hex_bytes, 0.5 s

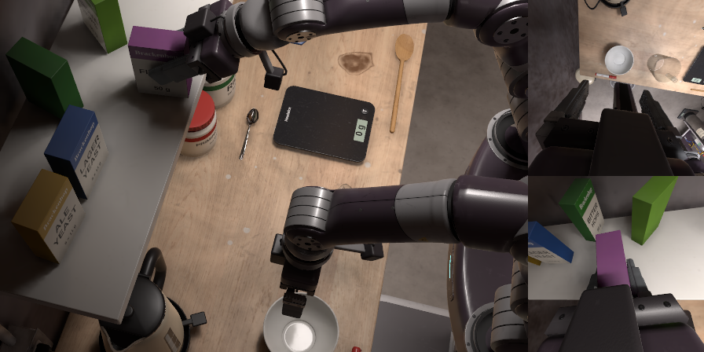R -114 786 586, -79 61 10, 12 0 99, 39. L 86 988 340, 0 100 0, 24 0 97, 94. Camera 1397, 3 89 46, 100 -3 0

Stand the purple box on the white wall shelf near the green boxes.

8017FF80C80480E800791805801801800800800000
